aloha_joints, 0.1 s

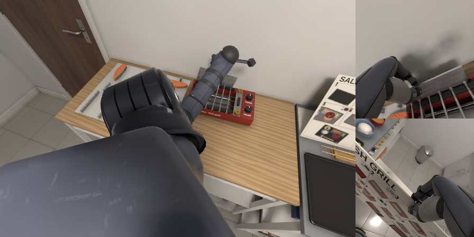R joints -4 124 7 125 93 -68 85, 417 -375 384, -16 14 -98, 73 -65 -21, 0, tips 15 39 124, 21 54 125, 4 51 126, -13 47 121, -27 50 109. L joints 16 23 31 91 -15 -80 26, 467 629 148, -4 15 -99, -45 -88 -11, 0, tips 15 -39 124, 17 -51 126, 7 -45 63, -10 -43 56, -22 -42 51. Torso joints 847. Base. Head 73 56. Camera 72 68 696, 17 53 -83, 95 -30 0
[0.281, 0.395, 0.539, 1.580, -0.256, -1.393, 0.454, 0.00, 0.015, -0.039, 0.124, 0.017, -0.051, 0.126, 0.007, -0.045, 0.063, -0.010, -0.043, 0.056, -0.022, -0.042, 0.051, -0.076, 2.166, 0.118, 2.189, 1.626, -1.189, 1.483, 0.00, 0.015, 0.039, 0.124, 0.021, 0.054, 0.125, 0.004, 0.051, 0.126, -0.013, 0.047, 0.121, -0.027, 0.050, 0.109, 0.847, 0.000, 0.000, 0.000, 1.266, 0.978]

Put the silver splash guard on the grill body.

[0.280, 0.393, 0.539, 1.582, -0.257, -1.392, 0.456, 0.01, 0.017, -0.050, 0.121, 0.019, -0.041, 0.122, 0.007, -0.045, 0.063, -0.010, -0.042, 0.056, -0.022, -0.042, 0.051, -0.073, 2.166, 0.118, 2.189, 1.628, -1.190, 1.482, 0.00, 0.013, 0.056, 0.118, 0.020, 0.044, 0.121, 0.004, 0.046, 0.124, -0.012, 0.045, 0.120, -0.027, 0.049, 0.109, 0.847, 0.000, 0.000, 0.000, 1.265, 0.978]
